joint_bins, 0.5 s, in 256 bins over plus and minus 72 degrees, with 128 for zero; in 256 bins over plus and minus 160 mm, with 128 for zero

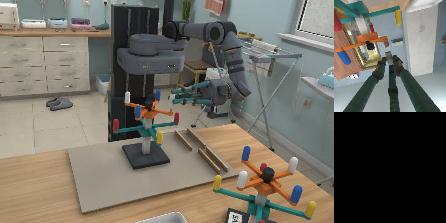R joints -77 65 73 79 -121 116 84, 528 -55 1104, 6 -100 1, 86 5 -50, 22. Torso joints 864. Base. Camera 1320 -473 1467, -81 40 -43, 41 91 9

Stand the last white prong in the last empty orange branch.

128 127 133 125 129 128 133 27 128 128 128 128
